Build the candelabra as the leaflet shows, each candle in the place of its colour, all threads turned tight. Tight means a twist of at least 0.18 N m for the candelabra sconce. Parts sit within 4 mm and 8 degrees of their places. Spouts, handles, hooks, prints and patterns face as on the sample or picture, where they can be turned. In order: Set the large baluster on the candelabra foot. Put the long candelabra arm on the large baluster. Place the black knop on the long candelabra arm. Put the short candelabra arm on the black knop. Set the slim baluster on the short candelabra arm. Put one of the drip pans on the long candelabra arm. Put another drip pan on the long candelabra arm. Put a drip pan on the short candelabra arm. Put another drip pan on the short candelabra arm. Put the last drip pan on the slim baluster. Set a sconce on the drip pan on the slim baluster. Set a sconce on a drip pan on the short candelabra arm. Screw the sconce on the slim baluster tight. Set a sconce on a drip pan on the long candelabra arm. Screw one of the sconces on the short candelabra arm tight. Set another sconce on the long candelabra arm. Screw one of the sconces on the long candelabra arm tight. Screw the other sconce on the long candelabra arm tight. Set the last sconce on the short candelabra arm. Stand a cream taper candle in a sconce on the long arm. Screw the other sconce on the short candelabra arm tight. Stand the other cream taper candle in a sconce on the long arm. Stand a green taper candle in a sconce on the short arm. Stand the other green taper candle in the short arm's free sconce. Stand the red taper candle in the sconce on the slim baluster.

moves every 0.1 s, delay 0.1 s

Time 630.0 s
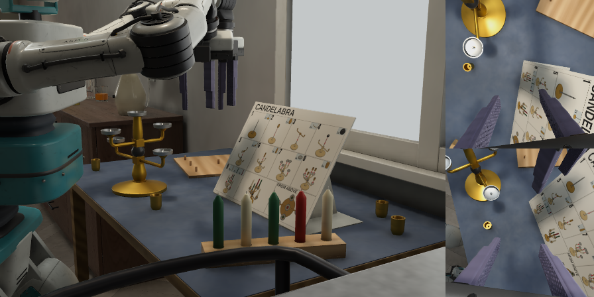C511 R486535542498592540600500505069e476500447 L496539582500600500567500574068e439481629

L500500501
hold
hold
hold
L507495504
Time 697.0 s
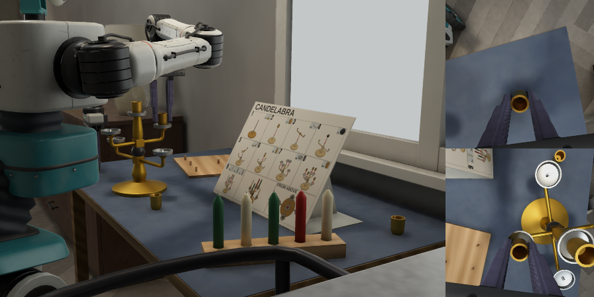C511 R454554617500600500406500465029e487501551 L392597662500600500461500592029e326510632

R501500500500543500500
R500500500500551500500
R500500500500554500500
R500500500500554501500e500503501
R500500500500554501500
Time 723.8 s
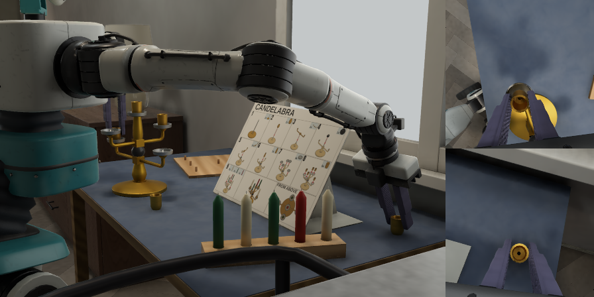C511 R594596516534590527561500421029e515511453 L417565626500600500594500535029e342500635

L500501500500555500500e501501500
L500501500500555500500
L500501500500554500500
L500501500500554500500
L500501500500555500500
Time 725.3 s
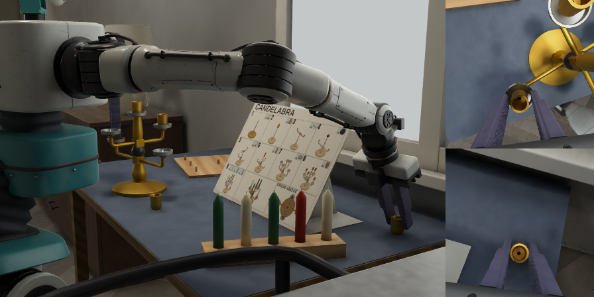C511 R594596516534590527561500421029e515511453 L417565626500600500549500413039e343502635

L500499500500446500500
L500500500500445500500
L500501500500445500500
L500500500500446500500
L500500500500446500500
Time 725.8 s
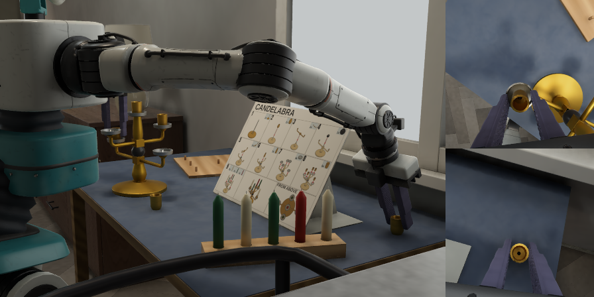C511 R594596516534590527561500421029e515511454 L417565626500600500600500498039e343500635

L500500500500446500500
L501500500500446500500
L501500500500446500500e499494499
L500500500500445500500
L500499500500445500500
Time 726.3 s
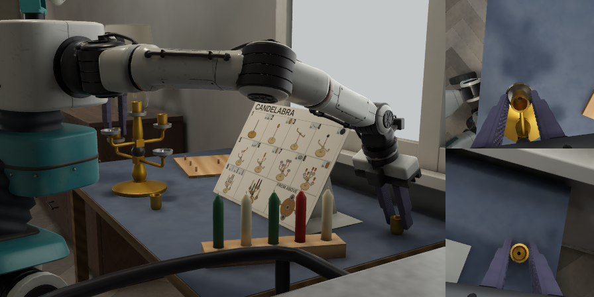C511 R594596516534590527561500421029e515511454 L417565626500600500553500585039e343498634

L500500500500446500500
L500500500500446500500
L500500500500446500500e499494499
L500500500500446500500
L501500500500446500500
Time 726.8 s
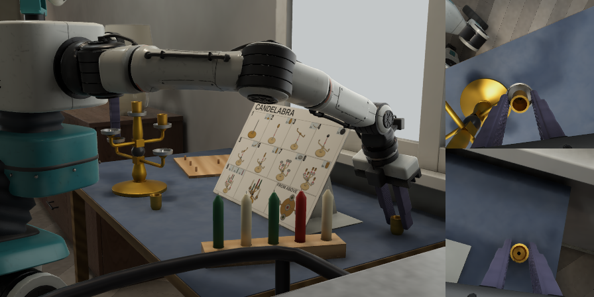C511 R594596516534590527561500421029e515511454 L417565626500600500453500588039e342496634

L501500500500445500500
L500500500500445500500e500494499
L500501500500446500500
L500500500500446500500
L500500500500446500500
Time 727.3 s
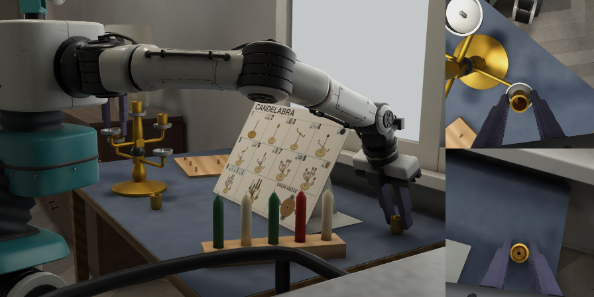C511 R594596516534590527561500421029e515511454 L417565626500600500400500504039e342494634

L500500500500446500500e502493498
L500500500500445500500
L500500500500447500500
L500500500500454500500
L500500500500464500461
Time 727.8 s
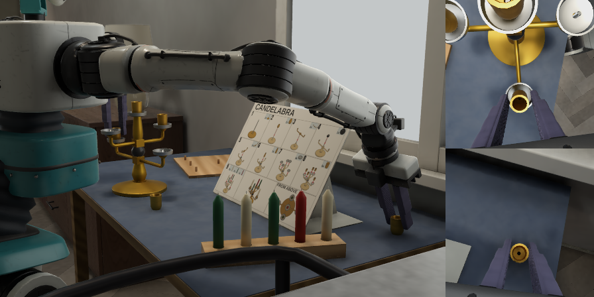C511 R594596516534590527561500421029e515511454 L417565626501600500444501417039e342492633

L500500500499478500500
L500500500499489500500
hold
hold
hold
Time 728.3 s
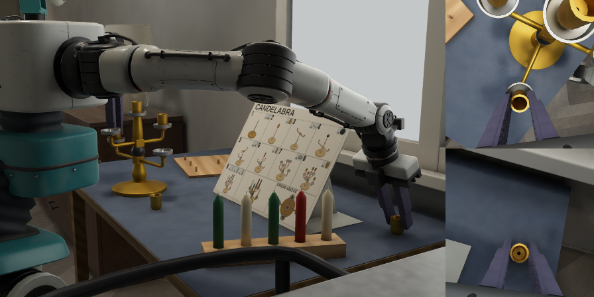C511 R594596516534590527561500421029e515511454 L417565626501600500471500404029e342491633

hold
L500500500500515500500
L500500500500531500500
L500500500500543500500e501501500
L500500500501550500500
L500500500501553500500
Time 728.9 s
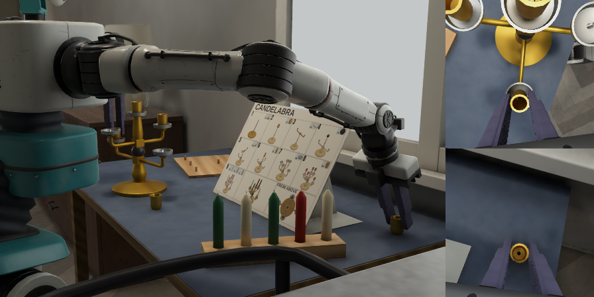C511 R594596516534590527561500421029e515511453 L417565626500600500428500431029e342492633

L500500500500554500500
L500500500500555500500
L500500500500555500500e499503501
L500500500500554500500
L500500500500554500500
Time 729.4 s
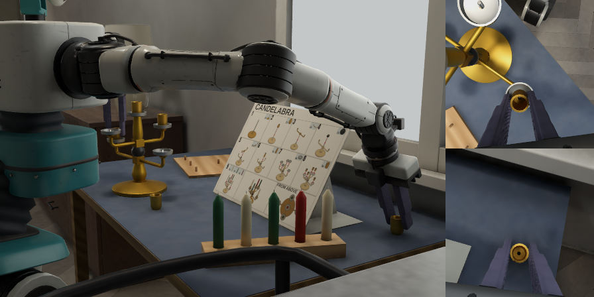C511 R594596516534590527561500421029e515511454 L417565626500600500404500527029e342495634

L500500500500555500500
L500500500500555500500e500501500
L499500500500554500500
L499500500500554500500
L499500500500555500500
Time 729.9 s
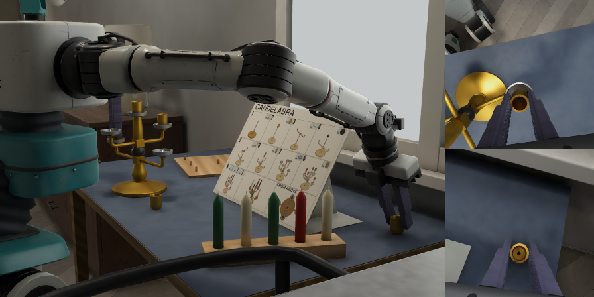C511 R594596516534590527561500421029e515511453 L417565626500600500475500597029e343497634

L499500500500555500500
L499500500500554500500e500501500
L499500500500554500500
L499500500500554500500
L499500501500554500500
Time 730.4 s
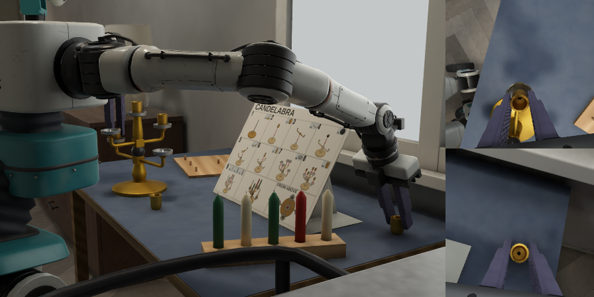C511 R594596516534590527561500421029e515511453 L417565626500600500571500571029e343499635

L500500501500555500500
L500500501500555500500e500500500
L500500501500554500500
L500500501500554500500
L500500501500554499500
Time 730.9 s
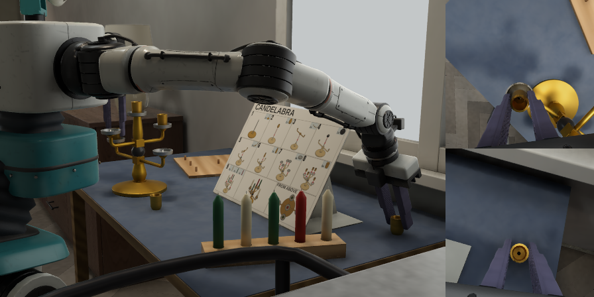C511 R594596516534590527561500421029e515511453 L417565626500600500597500474029e343501635

L500500501500554499500
L500500501500555500500e501500500
L500500500500553500500
L500500500500546500500
L500500500500537500510
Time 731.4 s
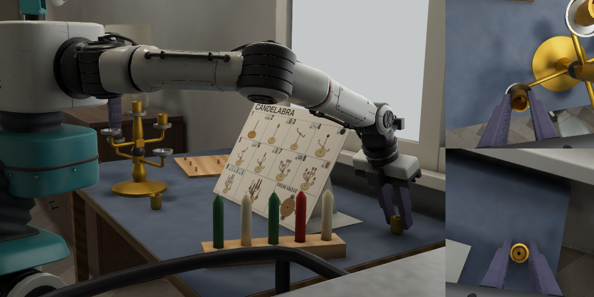C511 R594596516534590527561500421029e515511453 L417565626500600500529500404029e343503635

L500500500500523500500
hold
L500500500500489500500
L501500500500471500500
L500500500500458500500e498497500
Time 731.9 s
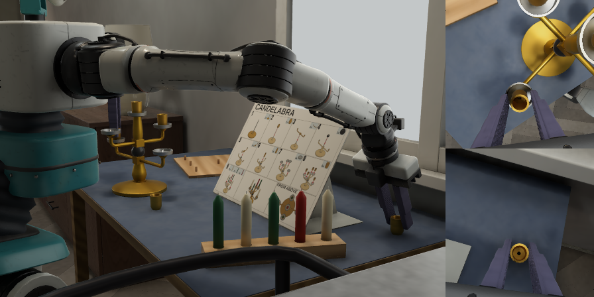C511 R594596516534590527561500421029e515511454 L417565626500600500515500401039e343503635

L500500500500450500500
L500500500500446500500
L501501500500445500500e501495499
L501500500500446500500
L500499500500446500500
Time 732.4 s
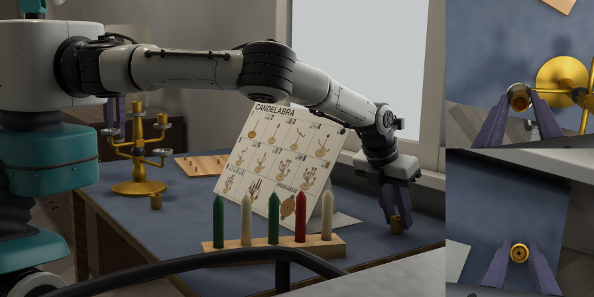C511 R594596516534590527561500421029e515511453 L417566626500600500590500457039e343501635

L500500500500446500500
L500500500500446500500
L500500500500445500500e499496500
L500500500500445500500
L500500500500446499500
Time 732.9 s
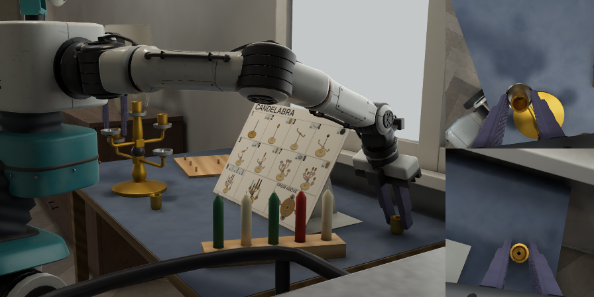C511 R594596516534590527561500421029e515510454 L417565626500600500582500557039e343499635

L500501500500446499500e499497499
L500500500500446500500
L501500500500446500500
L500500500500445500500e500494499
L500500500500445500500
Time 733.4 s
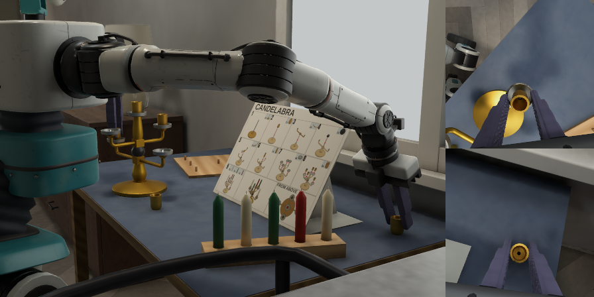C511 R594596516534590527561500421029e515511454 L417566626500600500493500600039e342497634

L501500500500446500500
L500500500500446500500
L500500500500446500500e499495499
L500500500500446500500
L500500500500446500500
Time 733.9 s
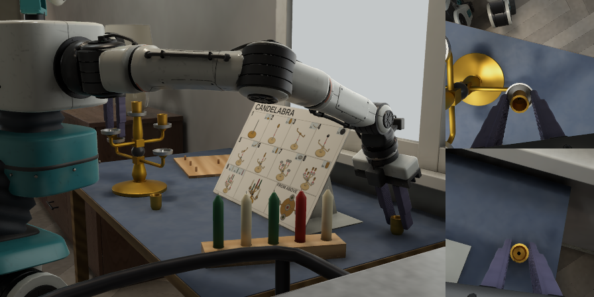C511 R594596516534590527561500421029e515511454 L417566626500600500410500544039e343495634

L500500500500445500500
L500500500500445500500e500494499
L500500500500446500500
L500500500500446500500
L500500500500447500500
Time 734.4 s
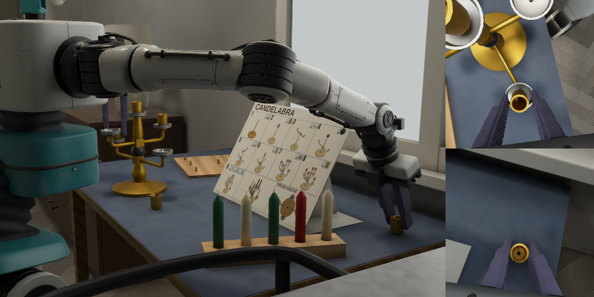C511 R594596516534590527561500421029e515511454 L417566626500600500417500445039e342493634

L501500500500454500500e500495499
L501500500500464500461
L500500500500477500500
L500500500500489500500
hold
